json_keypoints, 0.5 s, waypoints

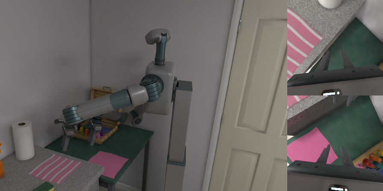R 510 2 128, 23 5 -97, 60 -80 10, 42. L 663 118 127, 23 5 -97, 60 -80 10, 42. Base. Camera -77 1501 1073, 14 -93 -34, -98 -17 6
{"right": {"points": [482.9, -3.7, 244.2, 491.5, 27.2, 124.4, 528.8, -22.5, 130.6]}, "left": {"points": [636.0, 111.8, 243.8, 681.8, 93.1, 130.1, 644.5, 142.6, 124.0]}, "base": [0.0, 0.0, 0.000]}

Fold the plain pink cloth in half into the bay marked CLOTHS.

{"right": {"points": [380.6, -48.1, 214.5, 354.1, -31.6, 94.5, 412.6, -53.4, 94.8]}, "left": {"points": [449.4, 135.9, 213.4, 481.3, 130.5, 93.7, 422.9, 152.2, 93.4]}, "base": [-0.1, 0.1, 0.001]}
